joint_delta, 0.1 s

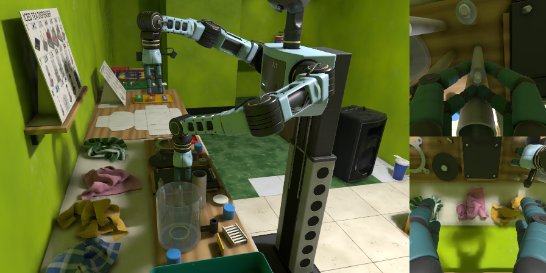R joints 114 1 -105 43 -63 98 131, 569 -34 1201, 0 0 -100, 0 100 0, 112, tips 19 -66 131, 19 66 131, -19 66 131, -19 -66 131. L joints 79 35 -102 89 -99 72 -45, 491 149 890, 0 0 -100, -19 -98 0, 12, tips 19 14 131, 19 -14 131, -19 -6 128, -19 6 128. Torso joints 774. Base. Camera 640 1082 1484, -21 -89 -40, -97 23 2

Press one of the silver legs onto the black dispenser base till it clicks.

R500501500502500500501500 L527514514528517531507488t500489496i500517493m500508496r500492496 B500500500
